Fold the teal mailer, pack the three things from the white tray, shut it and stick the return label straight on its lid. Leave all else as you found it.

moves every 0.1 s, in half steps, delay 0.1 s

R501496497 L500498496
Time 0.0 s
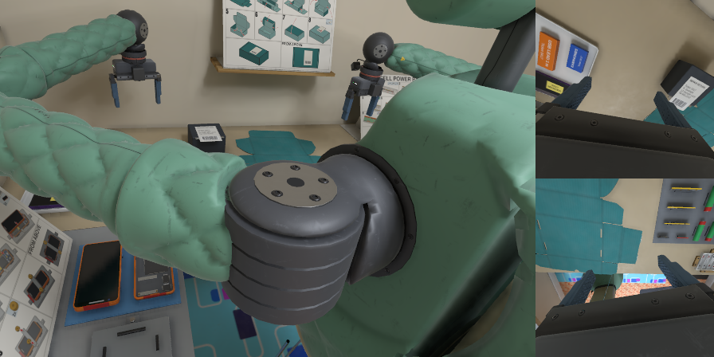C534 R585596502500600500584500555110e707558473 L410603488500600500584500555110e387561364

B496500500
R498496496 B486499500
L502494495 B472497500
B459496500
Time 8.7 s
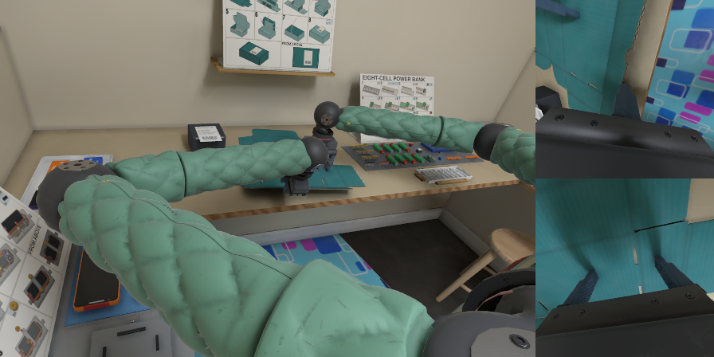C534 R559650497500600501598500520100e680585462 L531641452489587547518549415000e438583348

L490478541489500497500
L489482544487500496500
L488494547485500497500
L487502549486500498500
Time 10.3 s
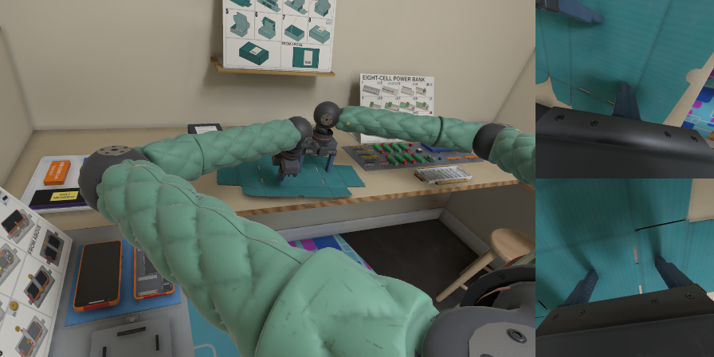C534 R558649496500600500598500520108e680585462 L527645470494595531519532407000e447581359

R485496485500506500500 L510486420487504498500
R495504494 L513488421487504498500e485496483
R501510497 L512490428487504498500
R501512497 L510496436487504498500
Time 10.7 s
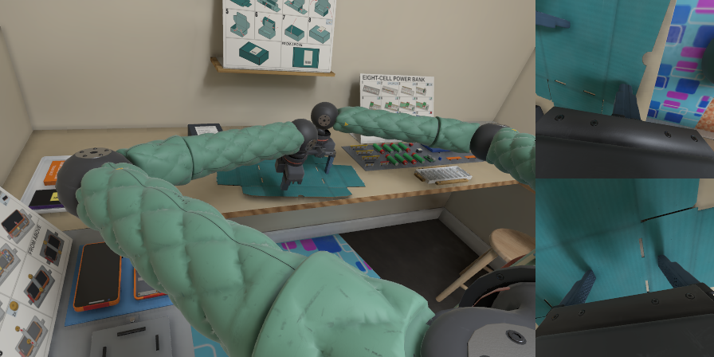C534 R556650494500600500599500516110e679585462 L530643454496597523517524404000e442580354

R501518497 L505510454490502498500
R501522497 L502524478
R501528497 L502532495497500499500
R501532497 L500530504
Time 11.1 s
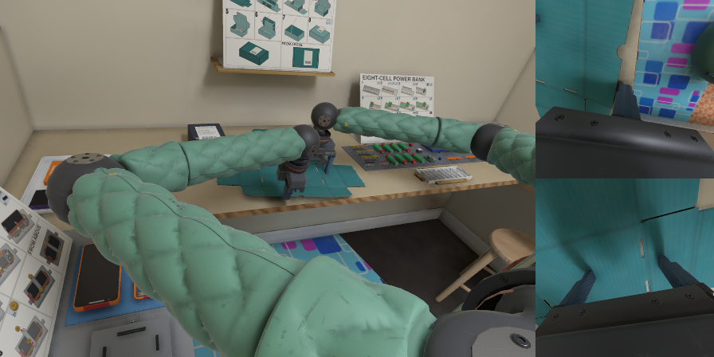C534 R556650494500600500599500516109e678586462 L531646446497598518516518403000e440581351

L498516505
hold
hold
hold
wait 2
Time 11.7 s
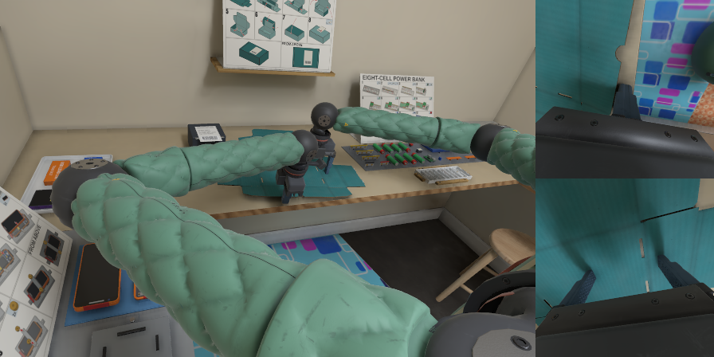C534 R556650494500600500599500516109e678586462 L531649447497598518516518403000e441584351

L498498501
hold
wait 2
L500498504503500501500
L498498510507500501500
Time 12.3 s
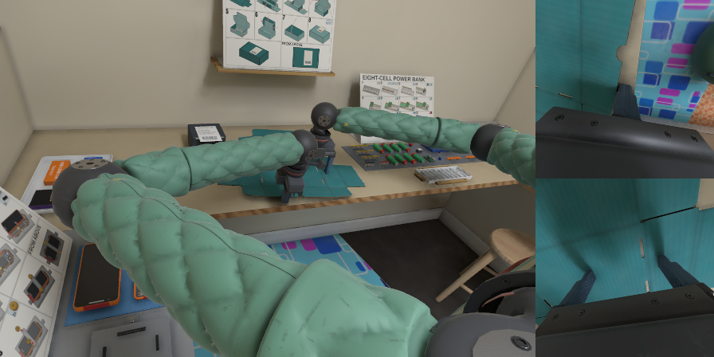C534 R556650494500600500599500516109e678586462 L530650447497598518516518403000e441584351

L498498513517500502500
L496496513527500504500
L496490513532500506500
R500534496500500500500 L497484515534500505500
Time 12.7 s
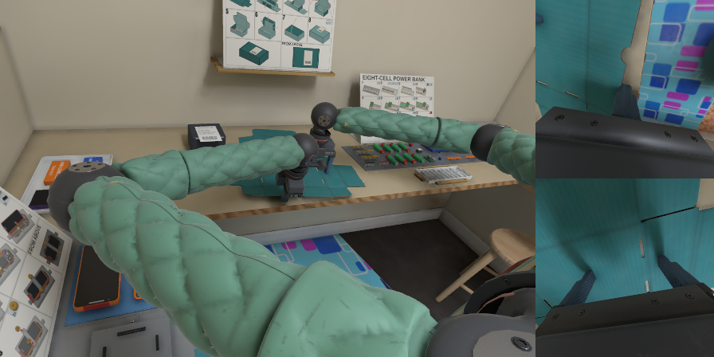C534 R556650494500600500599500516110e678586462 L530649449495596526516526405000e440585350

L497478520532500506500
L497476524530500505500e494498492
L498474530519500501500e498492501
L496472536507500501500
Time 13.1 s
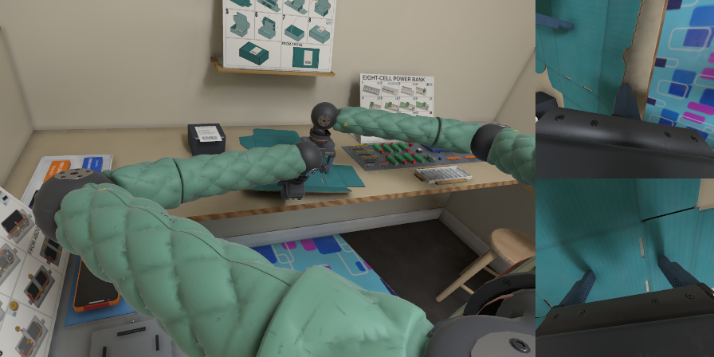C534 R556650494500600501599500515110e678586462 L529645452492587549514550414000e437585346

L495470539496500500500
R502532495 L494472539487500498500
L493478542482500496500
L492486545482500496500
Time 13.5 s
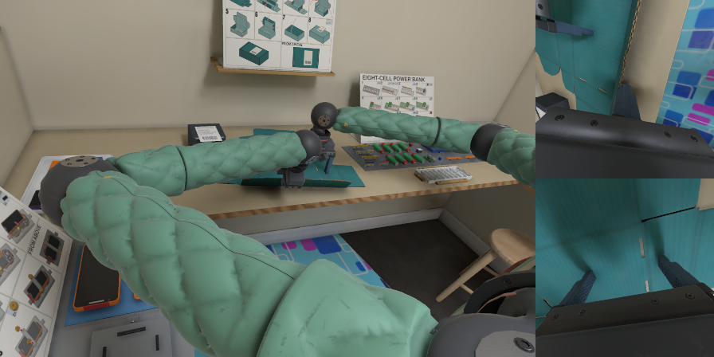C534 R556650494500600501599500515110e678586462 L529640458492587549513549414000e439581350

L490496550485498497500
L488504554486498498500
L488516551491500500500
L490526546496500500500
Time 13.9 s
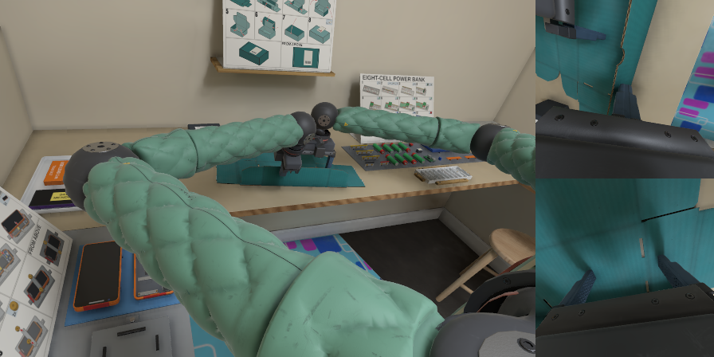C534 R556650494500600500599500515110e678586462 L527638469495593536515536408000e445578358

L490532537
L492534527
L493524517
R497498499500500500500 L501496493500500500500
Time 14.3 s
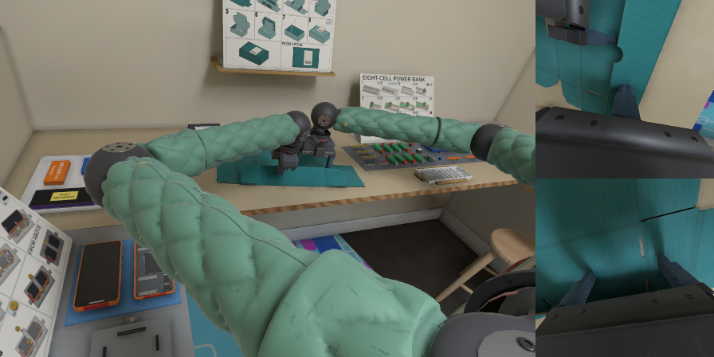C534 R556650494500600501599500515110e678586462 L526643477495594534515534407000e449581361

hold
L500500496
R502498495
hold
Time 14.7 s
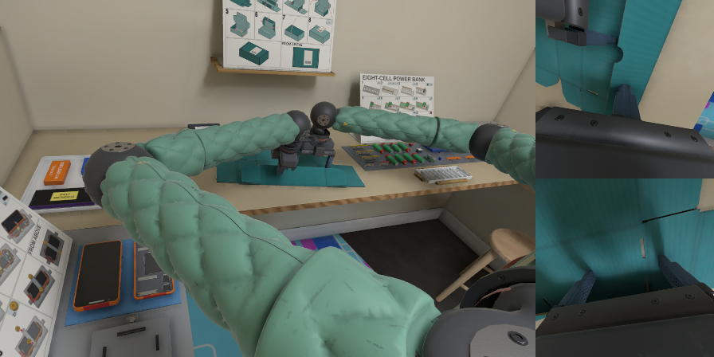C534 R556650495500600500599500515110e678586462 L526643477495594534515534407000e448580361

hold
hold
hold
hold
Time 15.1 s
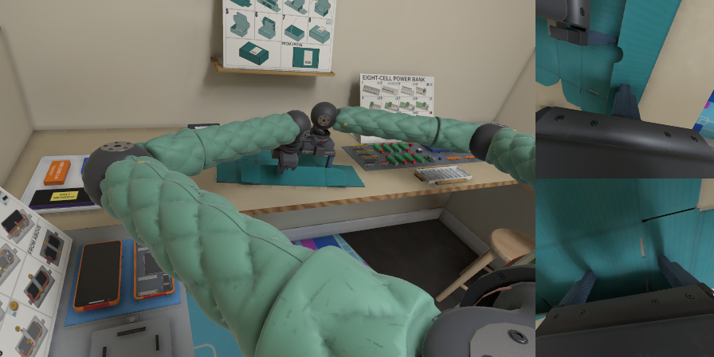C534 R556650495500600500599500515110e678586462 L526642477495594534515534407000e448580361

hold
hold
R501504497 L496498497498502501500
R501510497 L496496500498504501500
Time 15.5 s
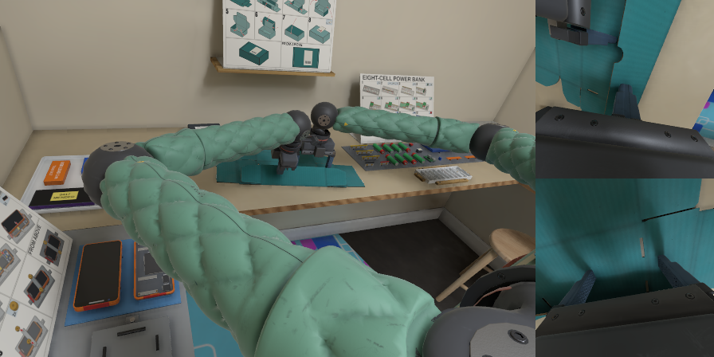C534 R556650494500600500599500515110e678586462 L526642476495594534515534407000e448580361

R501516497 L495504507500504500500
R501522497 L494514514
L495520516
L495524516
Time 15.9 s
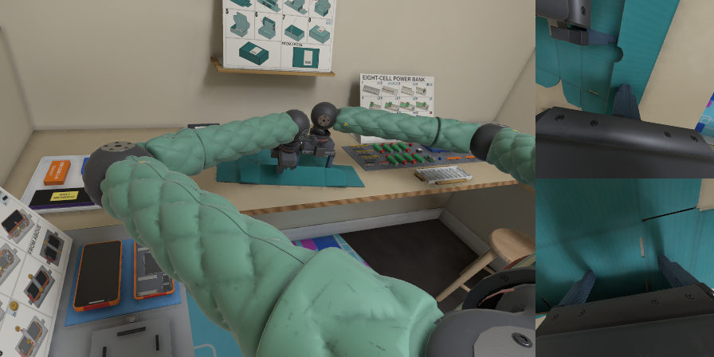C534 R556650495500600501599500515110e678586462 L526642477496594534512534407000e449580361

L496522513
L495516507499496498500
L499494485497486495500
R500522496 L502472461495474491500
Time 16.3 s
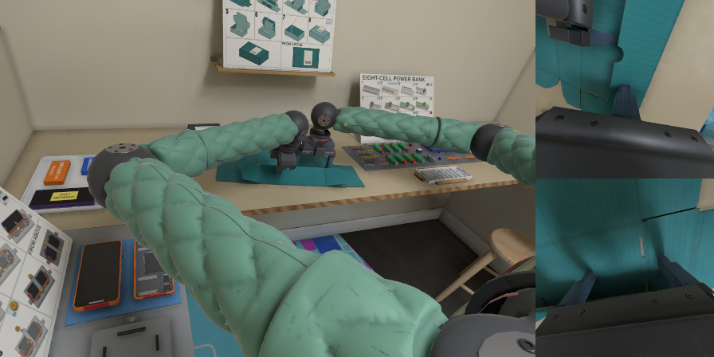C534 R556650495500600501599500514110e678586462 L526644479496594534513534407000e450581362

L506468438494470489500e477494478
L505472427497472490500e474502471
L491492435500470491500e473516465
L476512445502468490500
